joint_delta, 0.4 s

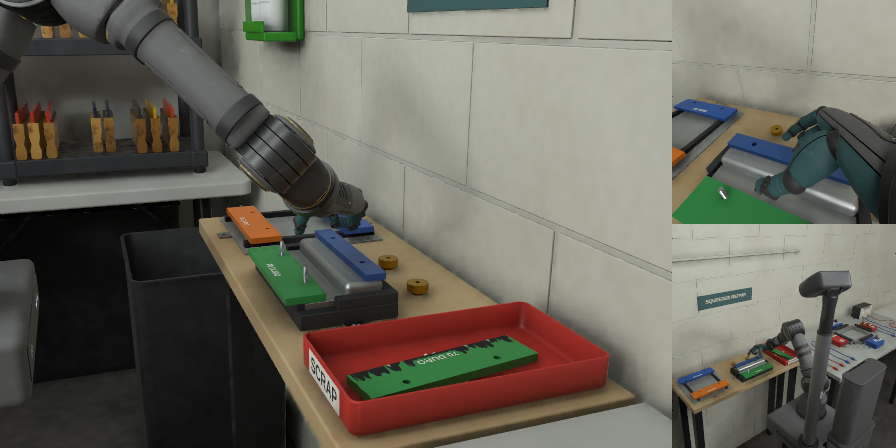R joints -3 33 -31 104 87 63 -61, 540 -17 91, -1 72 -70, 100 -2 -3, 39, tips 13 4 104, 12 74 105, 5 37 61. Torso joints 526. Base. Camera 245 -834 342, 34 90 -27, 94 -35 0

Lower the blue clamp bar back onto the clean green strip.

R509548510409493502556499t500499500i501500500m500500501 B500500500
